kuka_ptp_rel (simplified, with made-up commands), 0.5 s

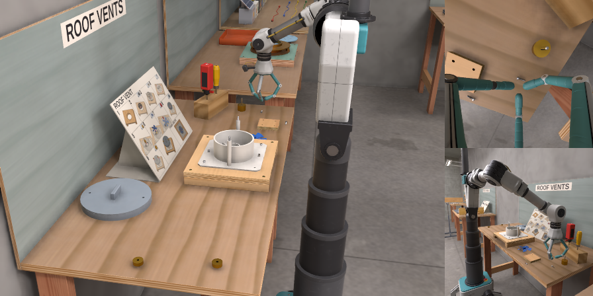R joints 66 94 -97 89 92 -58 88, 316 -724 38, 0 0 -100, -6 -100 0, 20, tips 0 -16 168, 14 8 168, -14 8 168. Torso joints 474. Base. Camera 9 1378 850, 20 -88 -43, -97 -23 0

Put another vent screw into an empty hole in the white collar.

PTP_REL {A1 -1.61, A2 -2.00, A3 -1.44, A4 -1.56, A5 -0.24, A6 2.84, A7 -3.39}
GRIP(19.2)
